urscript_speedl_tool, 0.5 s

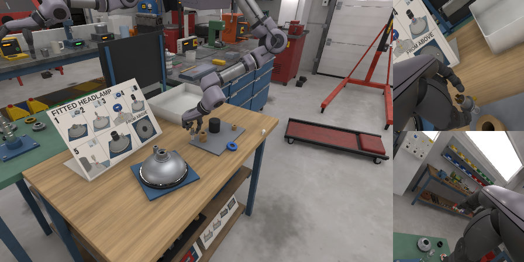R -680 207 891, -39 90 -18, -82 -43 -36, 96, tips 15 -12 123, 26 105 124, 5 106 125, -16 106 122, -40 102 103. L -25 577 914, -3 100 3, 92 4 -39, 20, tips 15 -22 124, 23 -71 126, 5 -43 74, -11 -40 66, -27 -37 60. Base. Camera 649, 0 54 84, 100 1 0

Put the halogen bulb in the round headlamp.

speedl(in_tool([0.000, 0.000, 0.000, 0.00, 0.00, 0.00]), a=5) # right
rq_move(0) # right
set_thumb([0.000, 0.000, 0.000]) # right
set_index([0.000, 0.000, 0.000]) # right
set_middle([0.000, 0.000, 0.000]) # right
set_ring([0.000, 0.000, 0.000]) # right
set_little([0.000, 0.000, 0.000]) # right
speedl(in_tool([0.000, -0.001, 0.002, 0.00, 0.00, 0.00]), a=5) # left
rq_move(227) # left
set_thumb([0.001, -0.013, 0.000]) # left
set_index([-0.002, 0.013, 0.000]) # left
set_middle([0.000, 0.000, 0.000]) # left
set_ring([0.000, 0.000, 0.000]) # left
set_little([0.000, 0.000, 0.000]) # left
set_base([0.000, 0.000, 0.000])
